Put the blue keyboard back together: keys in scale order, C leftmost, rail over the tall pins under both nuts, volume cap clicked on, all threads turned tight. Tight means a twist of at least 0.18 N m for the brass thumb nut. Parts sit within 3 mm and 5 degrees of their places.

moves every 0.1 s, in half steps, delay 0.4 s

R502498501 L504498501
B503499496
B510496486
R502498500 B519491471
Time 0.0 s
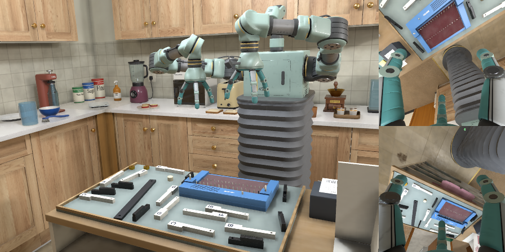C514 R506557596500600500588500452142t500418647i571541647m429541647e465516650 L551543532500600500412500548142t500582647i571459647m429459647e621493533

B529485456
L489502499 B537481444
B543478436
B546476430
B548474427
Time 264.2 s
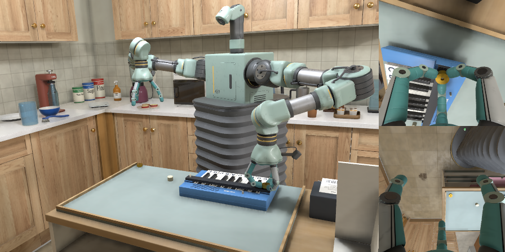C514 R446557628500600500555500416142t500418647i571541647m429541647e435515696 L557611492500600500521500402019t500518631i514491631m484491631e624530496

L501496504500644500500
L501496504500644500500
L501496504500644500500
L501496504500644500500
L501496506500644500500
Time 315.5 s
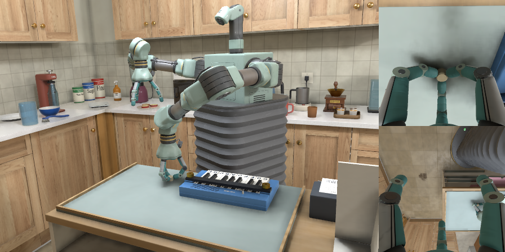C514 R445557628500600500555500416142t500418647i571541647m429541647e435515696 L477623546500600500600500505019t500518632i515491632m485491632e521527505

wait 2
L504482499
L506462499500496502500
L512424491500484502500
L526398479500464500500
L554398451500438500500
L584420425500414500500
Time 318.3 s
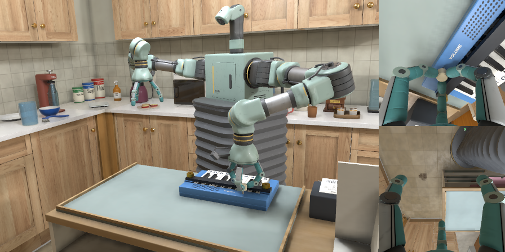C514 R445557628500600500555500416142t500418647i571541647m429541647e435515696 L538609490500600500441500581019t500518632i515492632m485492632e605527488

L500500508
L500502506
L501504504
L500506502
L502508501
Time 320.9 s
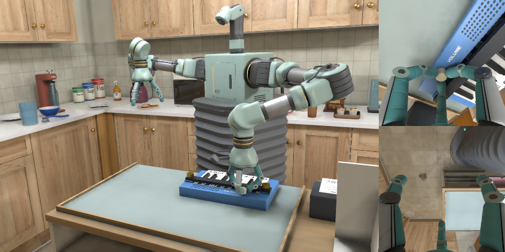C514 R446557628500600500555500416142t500418647i571541647m429541647e435515696 L538613491500600500441500581019t500517632i515491632m485491633e604528488

L500488502t500503500i502499500m497498500
L500480502
L500478502t500496500i500500501m504503499
L500480502t500495501m504504500
hold
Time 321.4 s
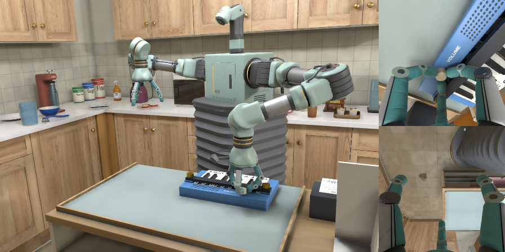C514 R446557628500600500555500416142t500418647i571541647m429541647e435515696 L538612491500600500442500581021t500518632i516491632m484490633e604528488

Lt500496501m504503500
Lt500496500m505502500
Lt500496500m505502500
Lt500495500m505503500
Lt500495500m505503500
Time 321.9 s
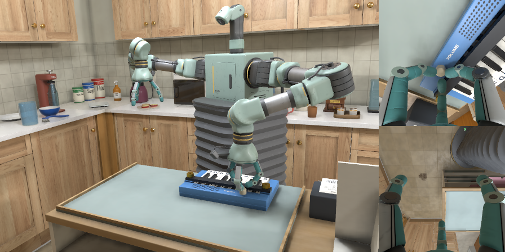C514 R446557628500600500555500416142t500418647i571541647m429541647e435515696 L538609491500600500442500581017t500515633i517490633m486492633e605527488

Lt500495500m505503500
L500500502i499501499m502501499
L500506502t500498498i495503498m504502497e487496499
L500510502t500497499i496502499m503502498
L500512502i496502500
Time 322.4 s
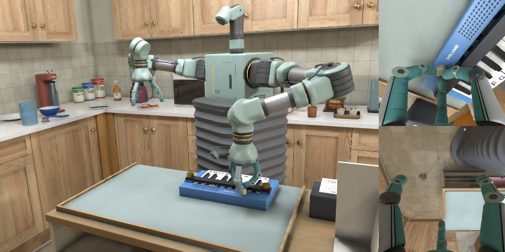C514 R446557628500600500555500416142t500418647i571541647m429541647e435515696 L538609491500600500442500581008t500508633i517490633m493496633e605527488

L500512502t500497500i496502501
L502516501m502503500
L502520500i496502500
L502524500i496503500
L502526500i496503500
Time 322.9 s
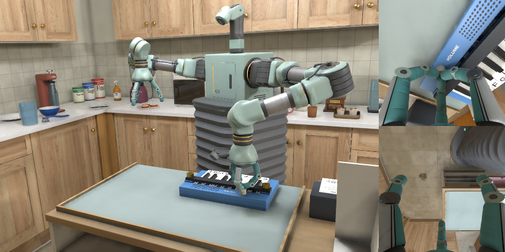C514 R446557628500600500555500416142t500418647i571541647m429541647e435515696 L538610491500600500442500581002t500506633i513493632m495495633e604527488

L502530500i496502500m499502500
Li496502501
Lm499502501
L504528499501500498500m498501501
Li500502502m498501502
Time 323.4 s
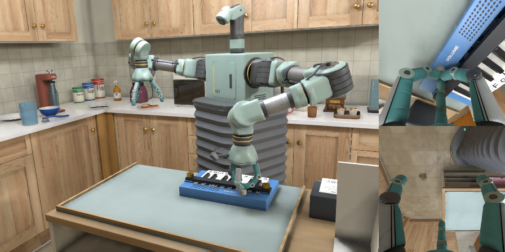C514 R446557629500600500555500416142t500418647i571541647m429541647e435515695 L538611492499600499442500581000t500505632i509495632m494494632e604527487

Lt500496497i493505495m506506495
Lt500490493i486510488m515511488
L506520500t500489491i484511486m516512486
L506508500t500493496i489508492m512509492
L506496500t500495498i492506495m508507495
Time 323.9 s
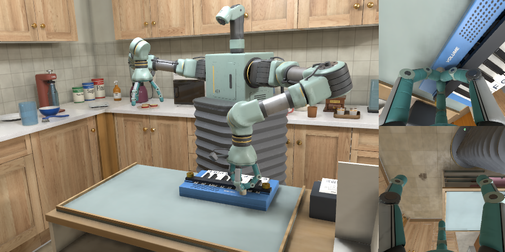C514 R445557629500600500555500416142t500418647i571541647m429541647e434515695 L537611491500600499442501581000t500504631i507494631m492493631e603527487

L506488500t500497499i494505497m506505497
L504484501t500499499i496504497m504504497
Lt500506501i502500500m498500500
Lt500515503i509496501m491496501
Lt500516502i511494502m488495502
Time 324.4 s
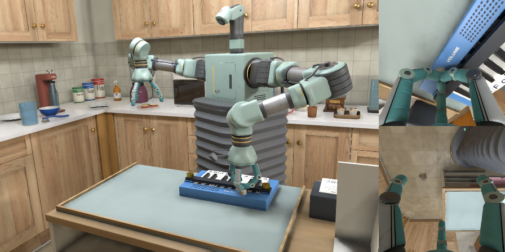C514 R445557628500600500555500416142t500418647i571541647m429541647e434515695 L537611491500600499442501581000t500504630i507495630m493494630e603527487

Lm490495502
hold
L500502502
L502510501
L503516503
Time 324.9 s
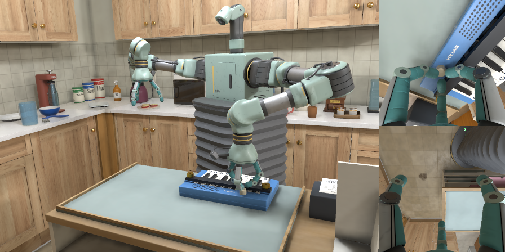C514 R446557628500600500555500416142t500418647i571541647m429541647e435515696 L538610491500600500442500581019t500518633i515492632m485491632e604527488

L502518501
L500514502t500494500i495502500m505503500
hold
Lt500499500i499501499m501500499
Lt500501499i499501498m500500498
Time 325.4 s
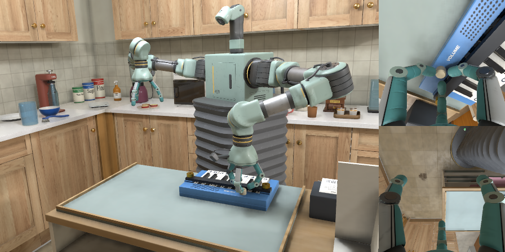C514 R446557628500600500555500416142t500418647i571541647m429541647e435515696 L538611491500600500442500581027t500522632i519490633m481489633e604527487

hold
Lt500499499i498501499m502501499
Lt500499500
L501494504
L501492504
L500490502
L500490502
hold
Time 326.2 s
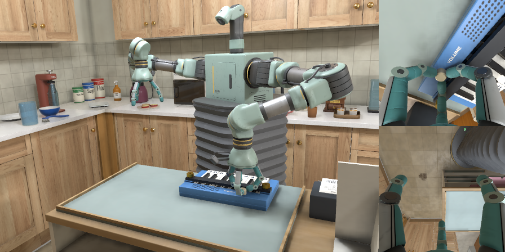C514 R446557628500600500555500416142t500418647i571541647m429541647e435515696 L538613491500600500442500581020t500518632i516490632m485491632e603528487

hold
Li498501499
hold
hold
hold
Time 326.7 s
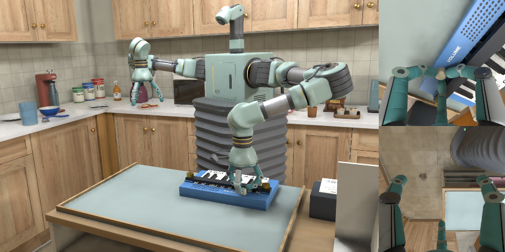C514 R446557628500600500555500416142t500418647i571541647m429541647e435515696 L538612491500600500442500581019t500517632i516491632m485491632e603527487

Lt500502501i501500500m498499501
Lt500504501i503499501m496498501
L503494503t500504501i504498501
L503480503
L500460502t500503500i503498500m497498500
L500424502t500511501i509494500m490494500
L500392502t500514505i516491509m483490510
L500364502t500523514i521488514m479488514
L501354504t500526512i524486512m476486512e510462506
L501366504t500526508i524486506m476486506e507460504
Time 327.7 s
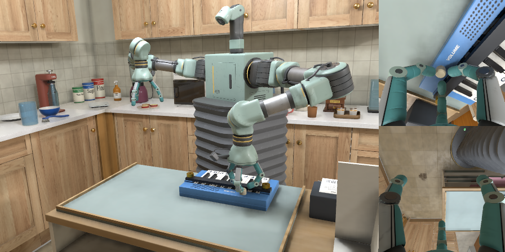C514 R446557628500600500555500416142t500418647i571541647m429541647e435515696 L538610491500600500442500581027t500522633i519489633m481489632e604527488

L501390504t500528502i524486502m476486502
L500430502t500526501i522488501m479488501
L500464502t500518500i517490500m484490500
Lt500509500i509495499m491495499
Lt500506499
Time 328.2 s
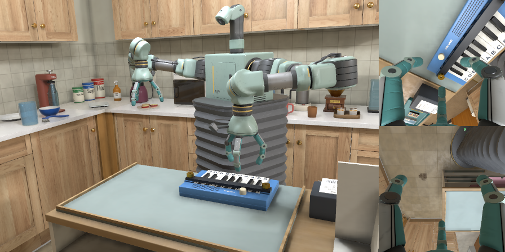C514 R446557628500600500555500416142t500418647i571541647m429541647e435515696 L538585491500600500442500581092t500553647i547473647m453473647e608521489

Lt500504499
Lt500502499
hold
hold
L502498501
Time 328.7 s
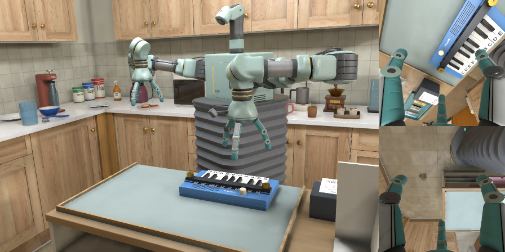C514 R445557628500600500555500416142t500418647i571541647m429541647e435515696 L538576491500600500442500581142t500580647i571459647m430459647e608518489

hold
hold
hold
hold
hold
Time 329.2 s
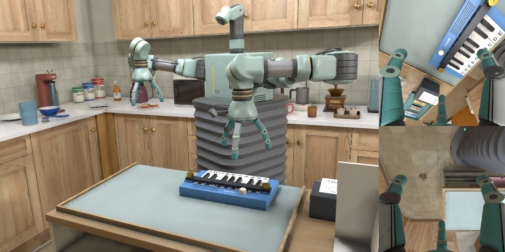C514 R446557628500600500555500416142t500418647i571541647m429541647e435515696 L538576491500600500442500581142t500582646i571459647m429459647e608518489

hold
hold
hold
hold
hold
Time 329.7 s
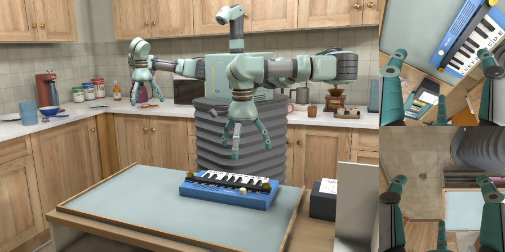C514 R446557628500600500555500416142t500418647i571541647m429541647e435515696 L538577491500600500442500581142t500582646i571459647m429459647e608518489

done
